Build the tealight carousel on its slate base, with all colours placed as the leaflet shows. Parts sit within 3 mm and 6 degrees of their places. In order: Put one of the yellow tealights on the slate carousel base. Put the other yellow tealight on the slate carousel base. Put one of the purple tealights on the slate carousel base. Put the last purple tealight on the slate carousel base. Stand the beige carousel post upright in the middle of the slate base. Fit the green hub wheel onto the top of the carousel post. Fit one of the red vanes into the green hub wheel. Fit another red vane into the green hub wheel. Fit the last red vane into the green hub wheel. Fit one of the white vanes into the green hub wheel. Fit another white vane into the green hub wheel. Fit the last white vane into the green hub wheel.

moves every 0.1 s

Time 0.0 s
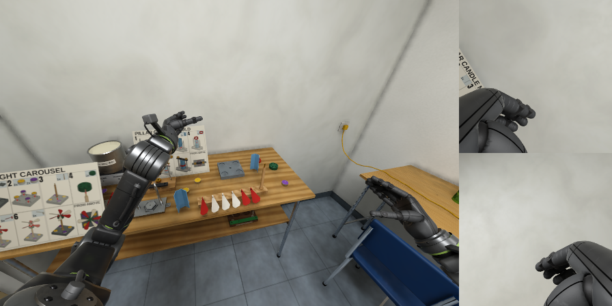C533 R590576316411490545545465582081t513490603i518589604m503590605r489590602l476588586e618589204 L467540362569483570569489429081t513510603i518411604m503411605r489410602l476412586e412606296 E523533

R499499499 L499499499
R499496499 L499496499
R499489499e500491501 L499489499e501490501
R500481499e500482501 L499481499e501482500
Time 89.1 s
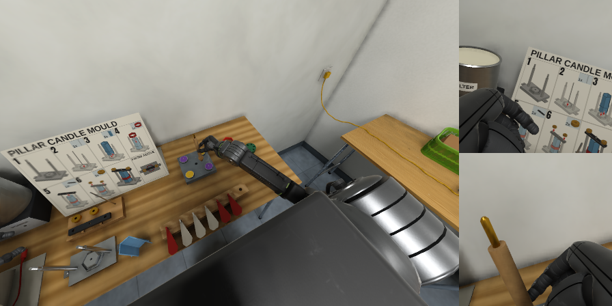C554 R465628348419559500502502600004t512527604i514549605m505538553r491535547l482535543e562619284 L373600258544558569584499446030t513490605i513431606m506463562r492466556l482467550e412584151 E473554

hold
hold
hold
hold
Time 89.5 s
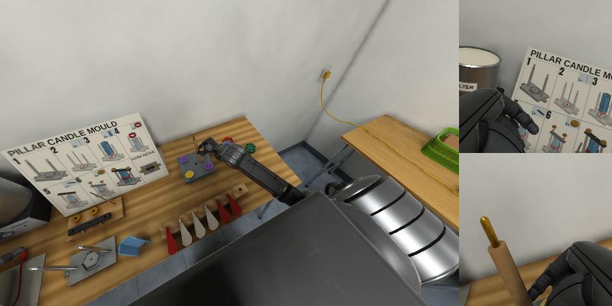C554 R465629348419559502504502600004t512527604i514549605m505538553r491535547l482535543e561620283 L373600258544557569584499446030t513490605i513431606m506463562r492466556l482467550e412584151 E473554

hold
hold
hold
R502499499
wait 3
R496499500500500501500t503513496r500501499
R491500500499500502500
R484502500498500503500
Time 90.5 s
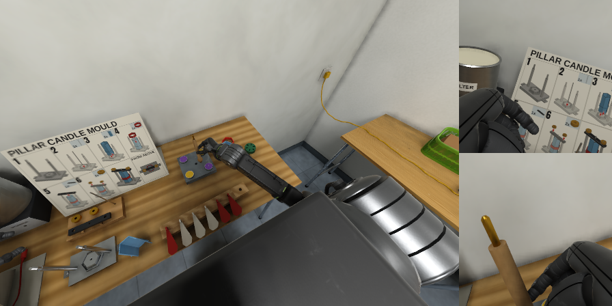C554 R464629348419559502504502600004t513527604i514549605m505538553r491536547l482535543e560620283 L373599258544558569584499446030t513490605i513431606m506463562r492466556l482467550e412584151 E473554

R482505501498500503500
R486505500
R492505500
R498504500
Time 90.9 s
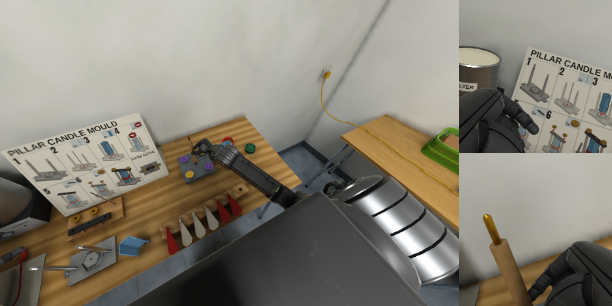C554 R459631348418557501504504600004t513527604i514549605m505538553r491536547l482535543e555621283 L373600258544558569584499446030t513490605i513431606m506463562r492466556l482467550e412584151 E473554

R501505500
R502505500
R502506499
R501507499
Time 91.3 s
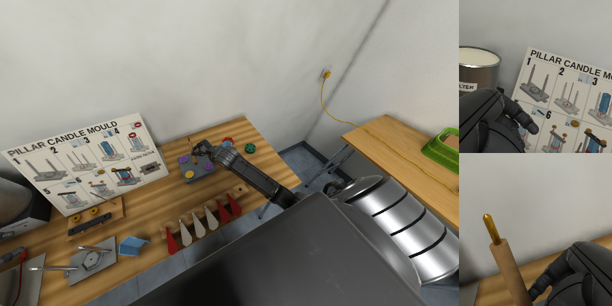C554 R458633348417556501504504600004t513527604i514549605m505538553r491536547l482535543e555621282 L373600258544558569584499446030t513490605i513431606m506463562r492466556l482467550e412584151 E473554

R501509499
R501511500
R501510500t499506498i501494498
R501508500
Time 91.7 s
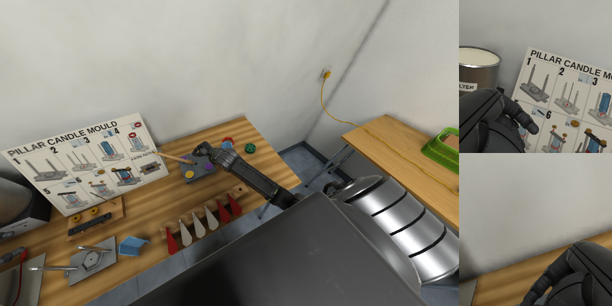C554 R458636348417556501504504600000t514534603i515543603m505538553r491536547l482535543e555622281 L373600258544558569584499446030t513490605i513431606m506463562r492466556l482467550e412584151 E473554

Rt498498502i499502502m500499509r500498509l501498507
R501502499t499499502i499501502
Rt499501501i499500501m500499508
R502500500t499504500i500497500l500500502
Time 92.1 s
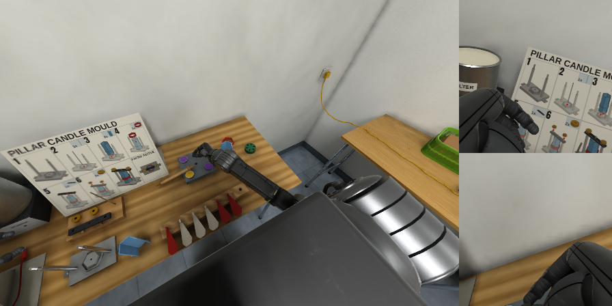C554 R458637348417556501504504600000t513533604i514545605m505537561r492534555l482533550e555622281 L373600258544557569584499446030t513490605i513431606m506463562r492466556l482467550e412584151 E473554

Rt500503499
Rt500507497i501492497m500500499r500500499l500500499
Rt501511496i502488495m500500497r500500497l500500498
R501498499t501505499i501495498 L502499500t500497500i500504500
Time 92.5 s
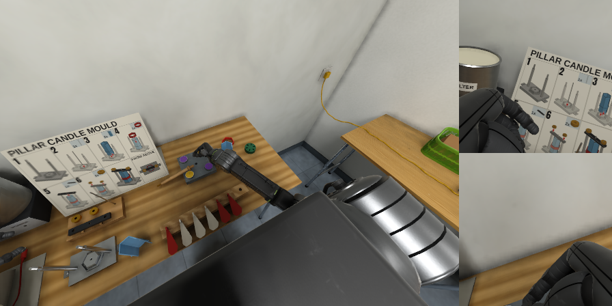C554 R459637349417556501504504600000t512535604i514542605m505536560r492534554l482533549e555622281 L373600258544558569584499446030t513490605i513432606m506463562r492466556l482467550e412584151 E473554

R501495499t501505499m500500497l500500498 L504501503t500496500i500505500e500504503
R502489500t501503499i501498499r500500498 L508503509t500496500i500505500e498506505
R506479502501498498500t500490501i499510502m499500500r501500500l501500500 L515506520499502501500t500496500i500504500e492506509
R515470505501496496500t500471502i498529503m500500503r500500502l500500501 L524510531498504502500t500498500e482502514
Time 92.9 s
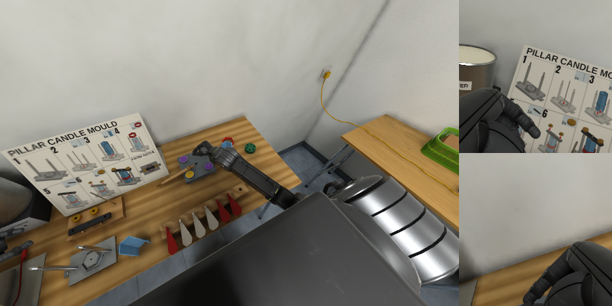C553 R459633349418557500503504600000t513531605i514548606m505536559r492534552l482533548e555622282 L376601262545558568584500445023t513486605i513437606m506463562r492466556l482467550e411585153 E473554

R531465511502491492500t500462500i498538500m500500504r500500503 L532513543495507504500t500493499i500507499m500500499r500500499l500500499e471500522
R546466517503488488500i499530498m500500502l500500502 L538516551494509506500t500498500i500501500m500500501r500501500l500500501
R559472522503485486500m500500501 L541518556493511507500i500499500
R563479523503485485500i500506498r500500501 L542519557492512507500l500500501
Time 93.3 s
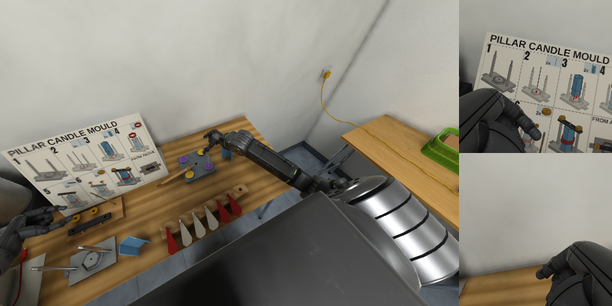C554 R474624354427568493491501600050t513497605i512583606m505536562r492534555l482533550e568613293 L388607278548565559578500437019t513483605i513439605m506463562r492467556l482467550e401586162 E473554

R561485521503486487500 L542520556492512508500
R553489518503488489500 L541522554492512508500
R540493514502492493500 L540523554492511508500
R526496509 L541524554492512507500
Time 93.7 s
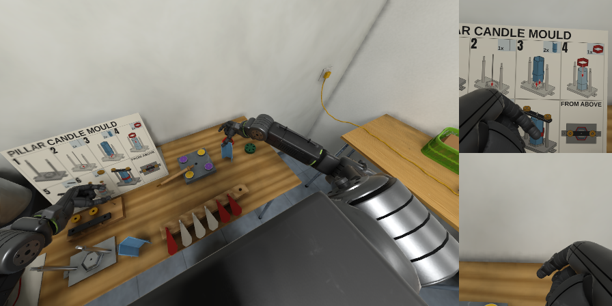C554 R490621359436576486479500598052t513495604i512583605m505536562r492534556l482533550e584598300 L401615296549574546569500427020t513483605i513438605m506463563r492467556l482467550e391591180 E473554

R514498504500498498500 L542525555492512507500
L543527555492513507500
L543529554493513507500
L543532551493513507500
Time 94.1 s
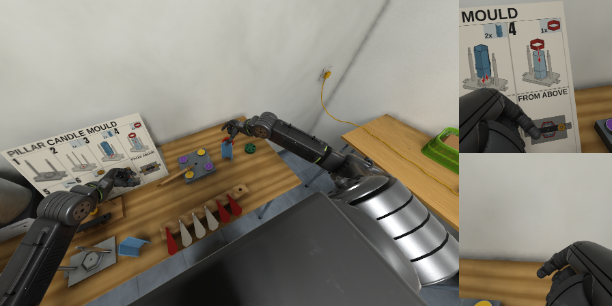C554 R492621360437577486478500597052t513495604i512583605m505536562r492534556l482533550e587595300 L414625313549581532558498418020t513483605i513438605m506463563r492467556l482467550e394603203 E473554

L542537548493512507500
L540540543493511507500
L533539534495508506500
L526535524496505504500
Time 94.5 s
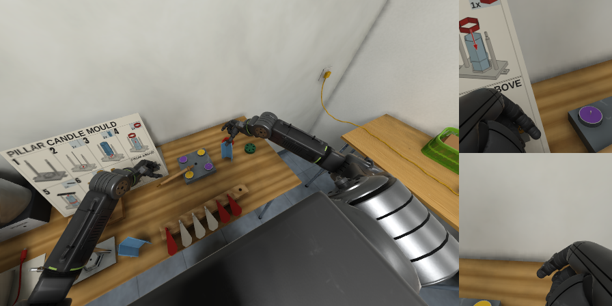C554 R492621360437577486478500597052t513495604i512583605m505536562r492534556l482533550e587595300 L426638326546586521548495412020t513483605i513438605m506463563r492467556l482467550e402609221 E473554

L516526513
L509516506
L504508501
hold
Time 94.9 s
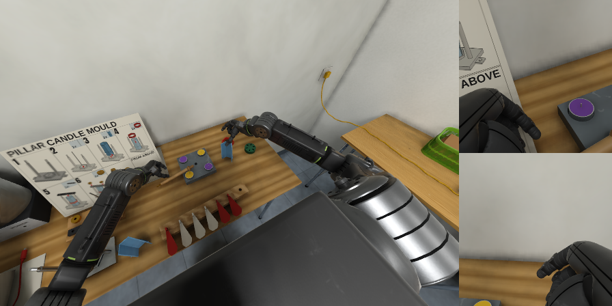C554 R492621360437577486478500597052t513495604i512583605m505536562r492534556l482533550e587595300 L429643329545587519547494412020t513483605i513438605m506463563r492467556l482467550e406611226 E473554

hold
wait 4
R499500498 L499498498
hold
hold
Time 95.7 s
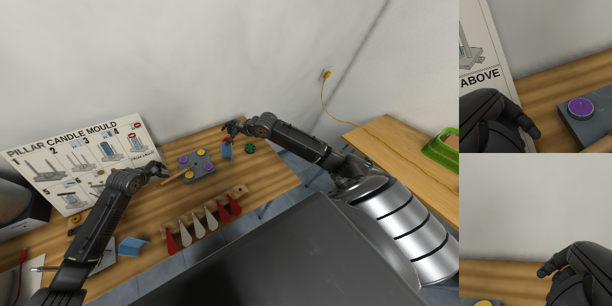C554 R492621360437577486478500597052t513495604i512583605m505536562r492534556l482533550e587595300 L429643329545587519547495412020t513483605i513438605m506463563r492467556l482467550e406611225 E473554

hold
L502503499500501500500
L504508500
L509517501501502500500
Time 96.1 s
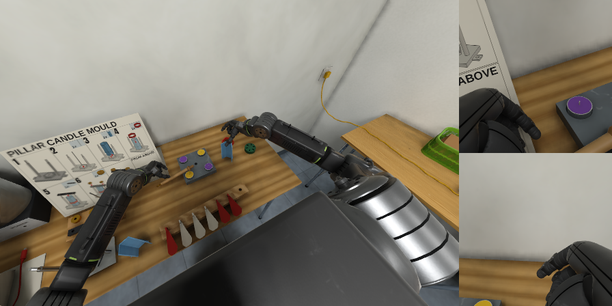C554 R492621360437577486478500597052t513495604i512583605m505536562r492534556l482533550e587595300 L430645329546587519547494412020t513483605i513438605m506463563r492467556l482467550e406611225 E473554

L512524503501502500500
L513526503
L512523503t500496500i500503500
L509516502t500494500i500505500
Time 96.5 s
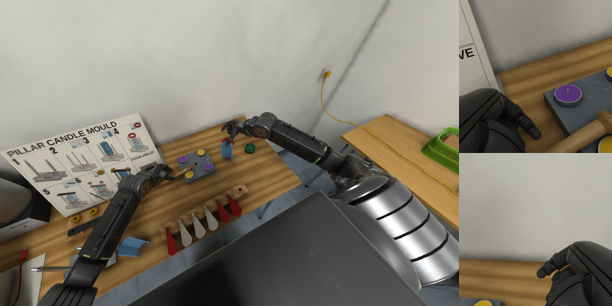C554 R492621360437577486478500597052t513495604i512583605m505536562r492534556l482533550e587595300 L434653330546587518545495411017t513481605i513440605m506463563r492467556l482467550e410613226 E473554

L506511501t500494500i500505500
L503505500t500495500i500505500
L501502499t500495500i500505500
Lt500496500i500505500
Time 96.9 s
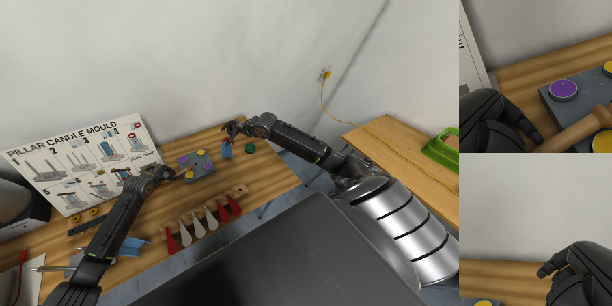C554 R492621360437577486478500597052t513495604i512583605m505536562r492534556l482533550e587595300 L435655331546587518545495411008t513475605i513446606m506463563r492467556l482467550e411614227 E473554

Lt500495500i500506500
Lt500495500i501506500
Lt500498499i500502499
Lt500494498i501506498m500500499r500499499l501500499
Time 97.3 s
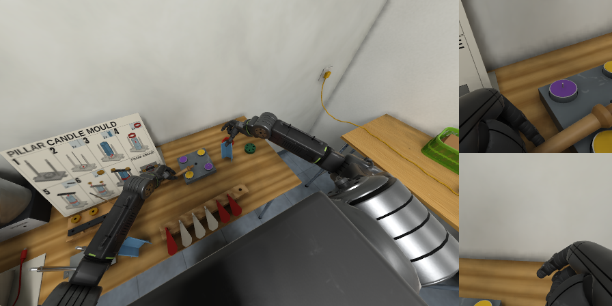C554 R492621360437577486478500597052t513495604i512583605m505536562r492534556l482533550e587595300 L435655331546587518545495411005t513473605i513448606m506463563r492467556l482467550e411614227 E473554

Lt501490496i502510496m500500497r500500498l501500498
Lt501487496i502512496r500500497
Li502512496m500500497l501500498
Lm500500497r500500498l501500498
Lr500500498
L500498499m500500497r500500498l500500498
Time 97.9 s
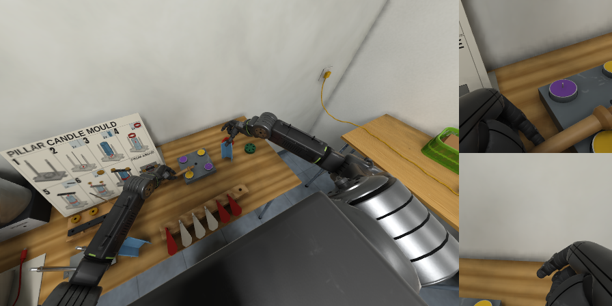C554 R492621360437577486478500597052t513495604i512583605m505536562r492534556l482533550e587595300 L435655331546587518545495411003t513472604i514449605m506463558r492467552l483467547e411614227 E473554

L500496499
L500492499m500500497r500500498l500500498
L500488499
L501480499500501502500m500500498r500500498l500499498
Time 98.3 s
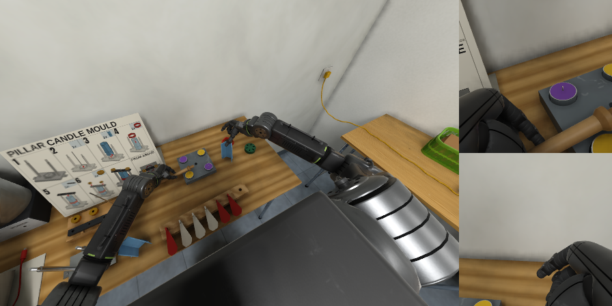C554 R492621360437577486478500597052t513495604i512583605m505536562r492534556l482533550e587595300 L435653331546587518545495411003t513472604i514449605m506463555r492467550l482467545e411614227 E473554

L502472500501503505500
L504469501502506510500m500499498r500499498
L506473502504509515500
L507478502505510519500
